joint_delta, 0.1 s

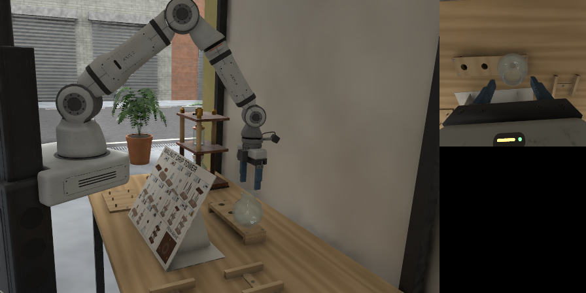R joints 48 44 104 0 32 -23, 417 -400 915, 0 0 -100, -43 -90 0, 76. Torso joints 599. Base. Camera -578 -984 1293, 79 57 -22, 59 -81 3

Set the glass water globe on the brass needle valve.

R499505501500494501500 B500500500
